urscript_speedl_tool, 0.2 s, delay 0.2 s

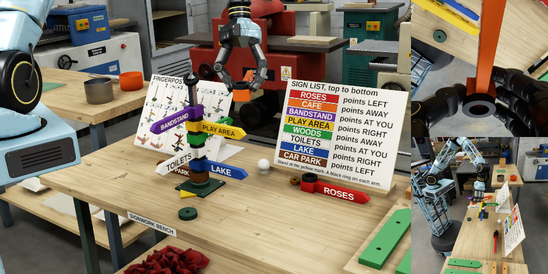R 75 336 1267, -3 94 -34, 98 -3 -18, 38, tips 0 -29 174, 30 19 177, 0 32 178, -30 30 178. Base. Camera 711, -3 36 93, 100 7 0

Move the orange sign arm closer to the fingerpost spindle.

speedl(in_tool([0.033, -0.200, -0.183, 0.20, -0.01, 0.57]), a=5)
rq_move(217)
set_thumb([0.000, 0.000, 0.000])
set_index([0.000, -0.011, -0.004])
set_middle([0.000, -0.019, -0.008])
set_ring([0.000, 0.006, 0.001])
set_base([0.000, 0.000, 0.00])
